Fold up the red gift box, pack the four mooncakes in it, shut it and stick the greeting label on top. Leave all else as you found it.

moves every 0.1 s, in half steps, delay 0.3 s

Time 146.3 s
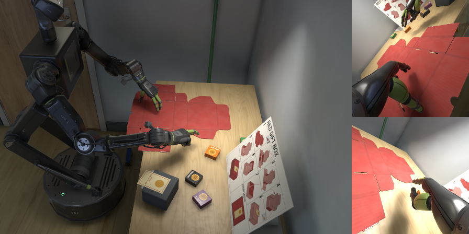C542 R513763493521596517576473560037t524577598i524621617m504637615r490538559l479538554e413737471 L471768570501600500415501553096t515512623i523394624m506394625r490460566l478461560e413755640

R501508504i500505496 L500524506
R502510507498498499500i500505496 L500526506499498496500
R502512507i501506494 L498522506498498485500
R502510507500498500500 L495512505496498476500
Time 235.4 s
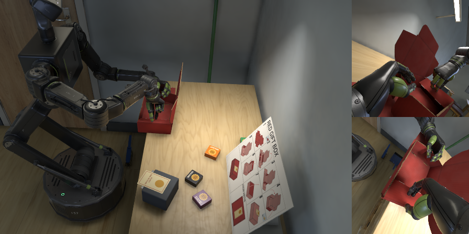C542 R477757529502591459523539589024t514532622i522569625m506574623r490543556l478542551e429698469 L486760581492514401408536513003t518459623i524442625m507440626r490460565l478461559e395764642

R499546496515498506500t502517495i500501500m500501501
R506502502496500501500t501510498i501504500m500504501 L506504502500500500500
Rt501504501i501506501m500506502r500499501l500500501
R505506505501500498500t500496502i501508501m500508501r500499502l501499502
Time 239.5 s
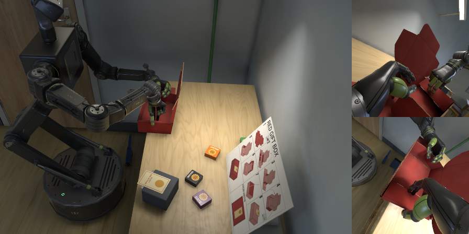C542 R479762530500593463518536592047t515515625i524577625m506579626r490541566l478539560e429701469 L486760581491515401406532513007t517463624i524442625m507440626r490460565l478461559e395764644

R502512499488500499500t502526495i499489498m499490497r500500497l501500497
R501512498t503534491i499485497m499486496l501500497
R501512498500500500500t502531492r500500497l501500497
R499514498506500500500t502529492i499490498m500488497r500500497l501501497
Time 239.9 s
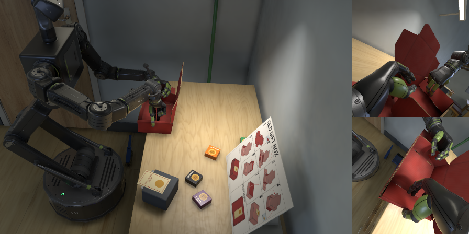C542 R480764529500589455519544588040t515518624i523572624m507575624r490541565l479539559e431701473 L486760581491515401406532513007t517463624i524442625m507441626r490460565l478461559e395764644

R499516496508500500500t501525494i499492498m500491498
R498518493510498501500t501521495i499494499m500493499r500500497l500500498
R498518493510498501500t501516497i499497500m500495500l500500498
R496520491506500502500t500512498i500499500m500498500r500501497l500500498
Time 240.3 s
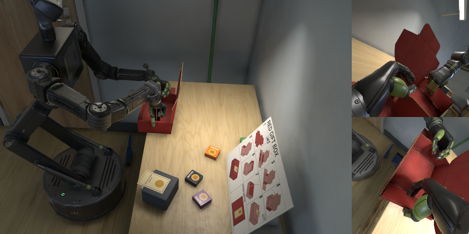C542 R480765529501591458519541589034t515521624i523569624m506571623r490540561l479540555e430702472 L486760581491515401406532513006t517463624i524442625m507441626r490460565l478461559e395764644

R496520493503500503500t500509499i500501501m500500501l500501498
Rt501506500i500503501r499501498
Rt501504500m500502502r499501499l500501499
Rt501504500i500502500m500502502
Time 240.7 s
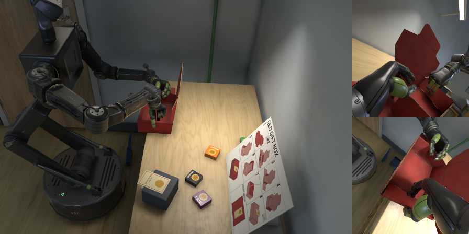C542 R480765528502594465518534592032t515521623i523568624m506569623r491541558l479540553e428704469 L486760581491514401406532513006t517463624i524442625m507441626r490460565l478461559e395764644

Rt501504500i500502500r500501500
Rt501505499i500501500m500500501r500500502l500500502
R498512493r500500503l500499503
Rr500499504
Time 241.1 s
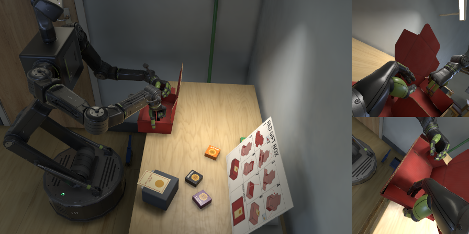C542 R480766528502594466518534593036t514520624i523571625m506572624r490542557l478541552e428704468 L486760581491514401406532513006t517463624i524442625m507441626r490460565l478461559e395764644

R496510493499502502500l501499502
R496510491l501500502
Rr500500501
R496510491r500500501
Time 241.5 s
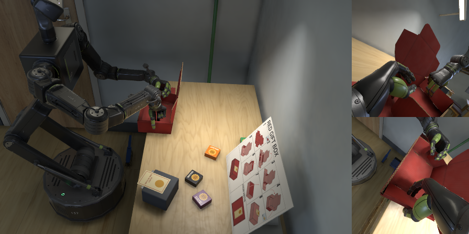C542 R480766528502594466518533593036t515520624i523571625m506573624r490541560l478540554e428704468 L486760581491514401406532513006t517463624i524442625m507441626r490460565l478461559e395764644

R497510489
R497510489499500502500
R497510489i500499500e497496495
R497508489499502502500
R496508486502502501500
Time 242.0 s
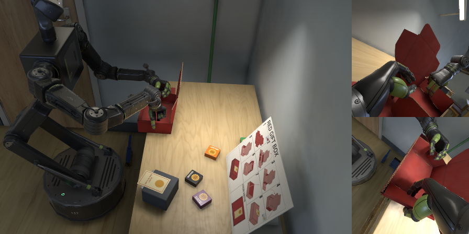C542 R480766528502594466518533593036t515522623i523572625m506574624r490541562l479540556e427704468 L486760581491514401406532513007t517463624i524442625m507441626r490460565l478461559e395764644

R496506486506500502500
R497506487508500502500
R497504489508500502500
R496502491508500502500
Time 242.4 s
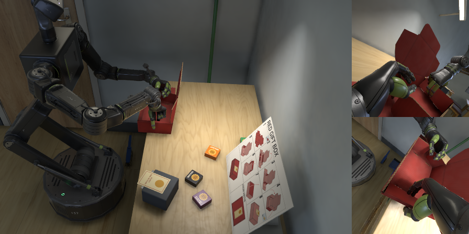C542 R480766527503595470518529594035t515523623i523573625m506575624r490541562l479540556e426704466 L486760582491514401406532513007t517463624i524442625m507441626r490460565l478461559e395764644

R496500491510500503500
R498498491510500501500
R498498493508500500500m500496499
R498498493506500502500
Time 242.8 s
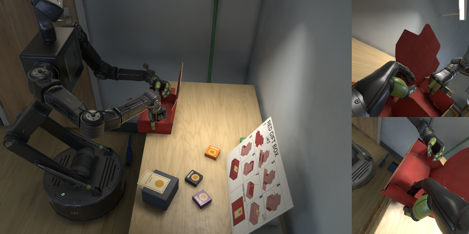C542 R479766527502597476517523596035t515524623i523573625m506575625r490541562l479540556e424706463 L486760581491514401406532513007t517464624i524442625m507440626r490460564l478461559e395764644

R497498495506500502500
hold
Rt500502500i500496499m500495499
hold
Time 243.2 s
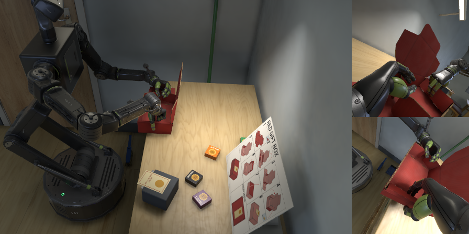C542 R479766526501598483517517597035t515525623i523574625m506575625r490541562l479540556e422707462 L486760581491515401406532513007t517464624i524442625m507440626r490460564l478461559e395764644

hold
Ri500497500
Rt500499501i498499500m498500500
Rt501508501i497494500m498494500
Ri499494501m497494502
Rt501508501m497493502
Rt501513499i502494500m497493501
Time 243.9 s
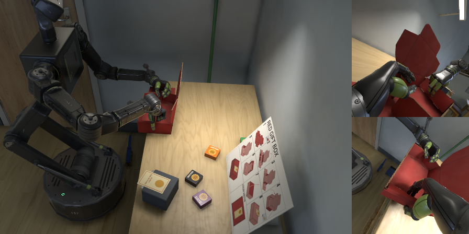C542 R479766526501599484517516597032t515526623i523572625m506574625r490541562l479540556e422707462 L486760581491514401406532513007t517464624i524442625m507440626r490460564l478461559e395764644

Rt502518497i502494501m498491500
Rt502523494i501494500m499491499
Rt502521495i500493500
Rt501517495i498489498
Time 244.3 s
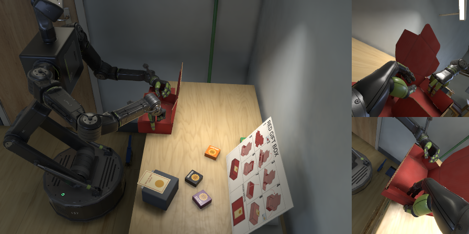C542 R479766526501599484517516597027t515529626i523570627m501573628r490541562l479540556e422707462 L486760581491515401406532513007t517464624i524442625m507440626r490460564l478461559e395764644

Rt500514496
hold
hold
hold
L498504499
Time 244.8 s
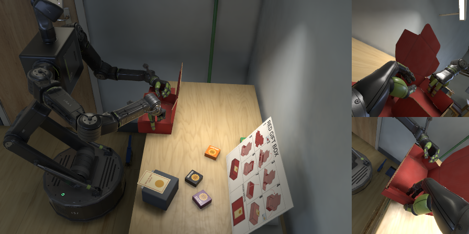C542 R479766526501599484517516597024t515531626i523569628m500572629r490541562l479540556e422707462 L486760581491514401406532513007t517464624i524442625m507440626r490460564l478461559e395764644

L498502501
L499500502
L500498500
L498496499
L498494501
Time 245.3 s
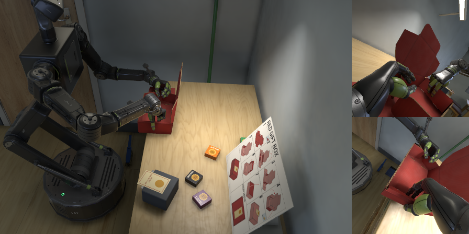C542 R479766526501599484517516597024t515530626i523568628m500571629r490541562l479540556e422707462 L486760581491515401406532513008t516464624i524442625m507440626r490460565l478461559e394764644

L499494502
hold
hold
Li500499500r500500501
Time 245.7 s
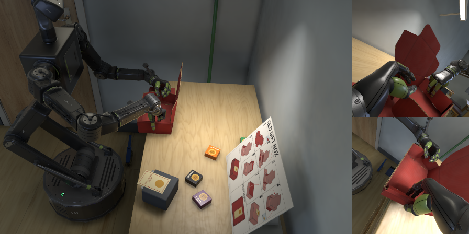C542 R479766526501599484517516597024t515530626i523568628m500571629r490541562l479540556e422707462 L486759581491514401406531513008t516465624i524442625m506441625r490460565l478461559e394764644

Lt499501500
hold
L498498499t498501500
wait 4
L498494499
L498490499
L498486499
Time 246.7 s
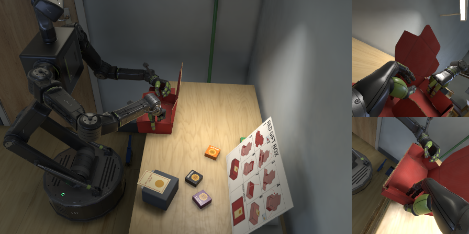C542 R479766526501599484517516597024t515530626i523568628m500571629r490541562l479540556e422707462 L486759581491514401406531513009t515465624i524441625m506441625r490460566l478461559e394764645

L500484500t501500500
L500486500
L498488501
L498490501
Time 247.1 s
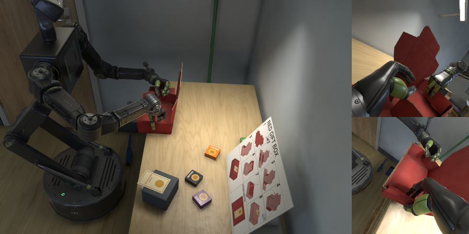C542 R479766526501599484517516597024t515530626i523568628m500571629r490541562l479540556e422707462 L486757581491514401406531513010t514466624i524441625m506441625r490460566l478461559e394764645

hold
hold
hold
hold
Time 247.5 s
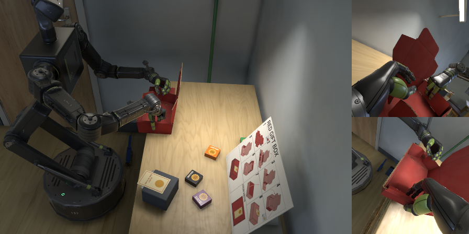C542 R479766526501599484517516597024t515530626i523568628m500571629r490541562l479540556e422707462 L486755581491514401406531513010t515466624i524441625m506441625r490460566l478461559e394764646

hold
hold
L498496499
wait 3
Rt499502499i499495499m500496499
Rt500501500i500499500m500499500
Rt501500500i500501500m500501500
Rt500501500
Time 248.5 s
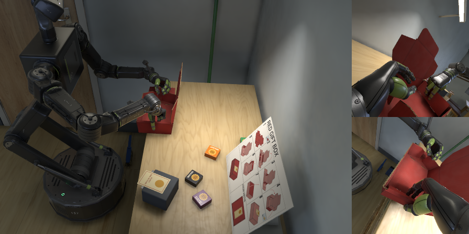C542 R479766526501599484517516597025t515529626i523568628m500571629r490541562l479540556e422707462 L486754581491514401406531513010t515466624i524441625m506441625r490460566l478461559e394764646

Rt500502500
hold
Ri500499500
Rm500499500
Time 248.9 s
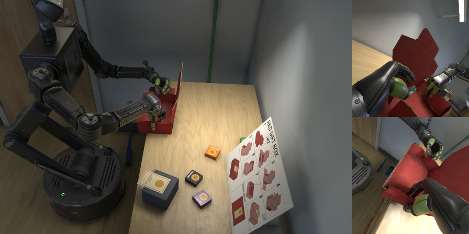C542 R479766526501599484517516597028t515528627i523570628m500573629r490541562l479540556e422707462 L486754581491514401406531513010t515466624i524441625m506441625r490460566l478461559e394764646

Rt500503499
Ri500498500
R499502498
Rt501503499
Rt501504499
hold
Ri499498499
R496502499
Ri499497499m500498500
Rt500508498i501489497m504494498r500499504l500499503
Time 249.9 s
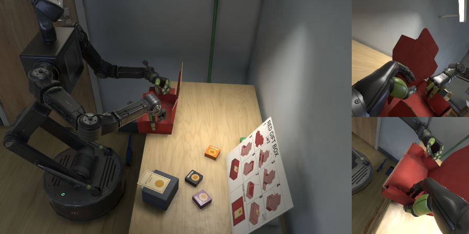C542 R479766526501599484517516597027t515528626i523569628m500572629r490541562l479540556e422707462 L486754581491514401406531513010t515466624i524441625m506441625r490460566l478461559e394764646

Rt501511497i501488497m506489495r500499503
Rt502520494i499485496m505486494r500500501l500500501
R498500499t503531488i497482495m502484493r500500497l501500497
Rt504538483i497480493m500483493
Rt505538483r500500497l501501498
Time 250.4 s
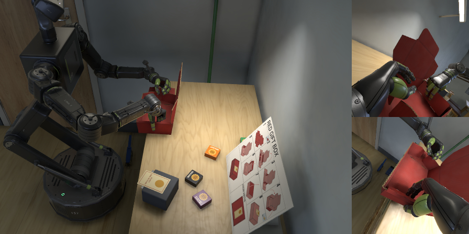C542 R479766526501599484517516597023t515528626i525566626m505568627r490540565l479539559e422707462 L486754581491514401406531513010t515466624i524441625m506441625r490460566l478461559e394764646

Rr500500497l500501498
Rt504535484l500500498 L498498501
Rt504535484m499486494r500501497l500500498
hold
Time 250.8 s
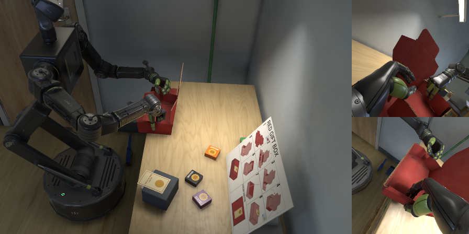C542 R479767526501599483517516597018t516531625i525563626m506565625r490541562l479540556e422707462 L486754581491514401406531513010t515466624i524441625m506441625r490460566l478461559e394764646

Rt505534484r500501497l500501498
hold
hold
R498500499r499501499l500501499
hold
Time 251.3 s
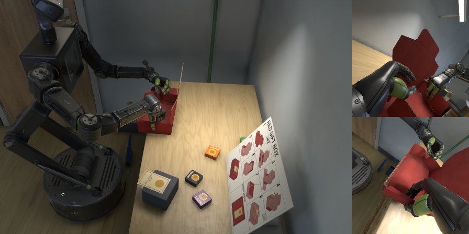C542 R479767526501599484517516597017t516532625i525563626m506565626r490542558l479540553e422707461 L486754581491514401406531513010t515466624i524441625m506441625r490460566l478461559e394764646

hold
Rt506534485m499486495
hold
hold
hold
hold
hold
Rt507535484m500487495
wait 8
Rt508535483
Rt504519494i498490497m500493498 L498500499
R498502501494502500500t499500500i500499500m500499500 L498504499
R499502502492502500500t500498500i500502500m500502500 L498508499
R500504500490502499500t500497500i500504500m500504500 L498510501
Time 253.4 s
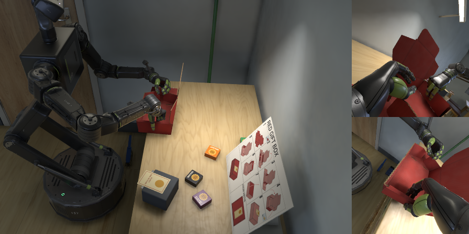C542 R479767526501599484517516597017t517532625i525564626m505565626r489543556l478542551e422707461 L486755581491514401406531513010t515466624i524441625m506441625r490460566l478461559e394764646

R499506498487502501500t500498500i500504500m500505500 L498510499
R498504499487502501500 L500510500
R499502502490502499500t500499499i500501499 L500510500
R500502500490502499500m499501500 L498512499
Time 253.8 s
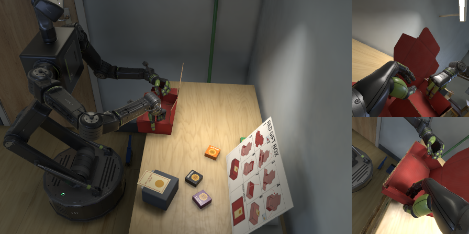C542 R479767526501598478518521596025t517528625i525568627m506568626r489543556l478542551e423707463 L486757581491514401406531513010t515466624i524441625m506441625r490460566l478461559e394764645

R498502499490502499500 L496514499
R498502501490502499500t501501499 L496514499
R499500502492502500500t499504499i498496499m501497499r501498509l501497508 L496516499t497503501
R500500500494502500500t499509498i498494499m501494498r501498508l501498507 L495518496
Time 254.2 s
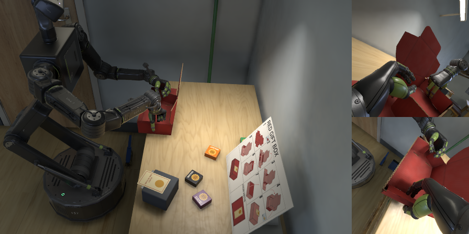C542 R480768525501596471519529594029t517526624i525569626m505571626r489543556l478542551e425705465 L486759581492514401406531512008t517464624i524441625m506441625r490460566l478461559e394764644

R500500500496502501500t499509498m501494498r500499504l501499504 L495516496t496506501
Rt500509498r500500498l500501499
Rt500510498i500497499l500500498 Lt495508501
Rt500511498i500497499m500497499r500500497l500500498 Lt495509501
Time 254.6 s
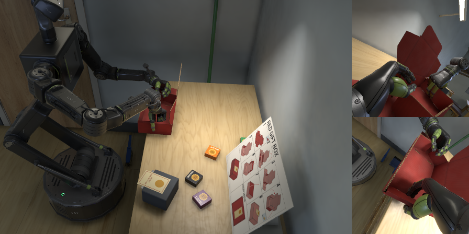C542 R479768525500594465521534592024t516528624i524566625m506568625r490541564l479539558e426705466 L486760582492514401406532513005t517461624i524441625m507440626r490460566l478461559e394764644

Rt501511497i500496499l500501498 Lt494510501
Rt501512497i499496499m500496499r500501498l501501498 Lr500499501
Rt501513496i499495499m500496499l500501498 Lt494511502
Rt501514496m500496499l500500499 Lt494511502
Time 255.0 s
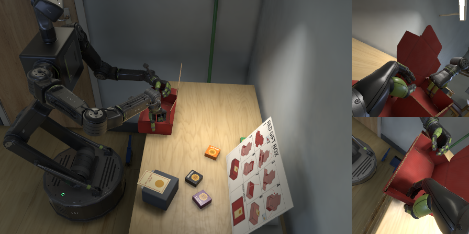C542 R480768525500594465521534592019t516531623i524564624m506566624r490541560l478540555e426704467 L487760582491514401406532513005t517462623i524441625m507441625r490460566l478461559e395764644

Rt501516495i500496499m500496499 Lt494511502
Rt502517495i500496499m500496499 Lt494511501m499500499
Rt502518495i500495499m500495499
R498500508t502519494i499494499m500494499
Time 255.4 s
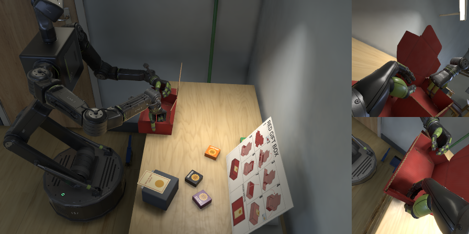C542 R480768525500594465521534592016t516532623i523562624m506564624r490541559l478541553e426704467 L487760582491515401406532513008t515464624i524441625m507441625r490459566l478461559e395764644

Rt502520493m499494498 Lt495511501r499500500
Rt503521492i499494498r499501499 Lm500499501
Rt503522492m499494498 Lt495512501r500501500
Rt504523491i499494498m500494498l500500499
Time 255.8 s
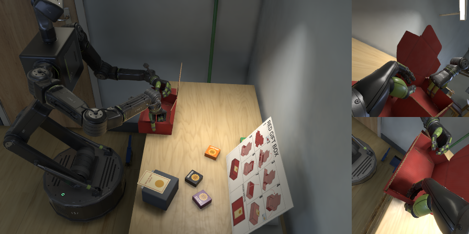C542 R480768524500594465521534591012t515533623i523559624m506562624r490542559l478541553e426704467 L487759582491515401406532513007t515464624i524441625m506442624r490459566l478461559e395764644

Rt504523491m500494497r500500499
R498500506504500499500t504524490m500494497
R498498506509500498500t504525490i499494498m500493497l501501499 Lt495508501
R497496503513500499500t504526488r500500499
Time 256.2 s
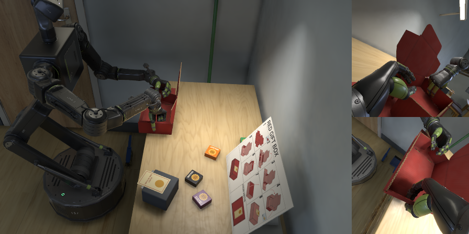C542 R480768525500594465521535592010t515534623i523558624m505561624r490543558l478541553e426704467 L487760582491515401406532513011t515467624i524441625m506441625r490460566l478461559e395764644

R498496501515500500500t505528487i499494497 Lt495507501
R498496501515500500500l500500499 Lm499499501
R498496501517500499500t505528487r500499499 Lt495506501
R498494499517500499500 Lt495505500r500499500
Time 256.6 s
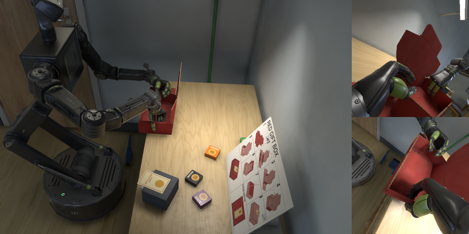C542 R480768525500596470520529594009t515534623i523557624m506559623r490544557l479542552e425705465 L487760582491515401406532513012t515468625i524441625m506441625r490460566l478461559e395764644

R498494499516502500500t505529487
R498494499516502500500 Lt496504500
R499494498515502500500t505529486i500496499 Lm499500499
R499496498510502501500t505530486
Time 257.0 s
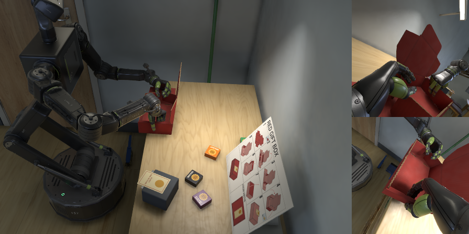C542 R479767525502598481519518596008t515534623i523556623m506558623r490544556l478541551e422707462 L487760582491515401406532513011t515467625i524441625m506440626r490460566l478461559e395764644

Rm500497498e495498495 Lt496505500m499501499
hold
Lt496505500r500501501
hold
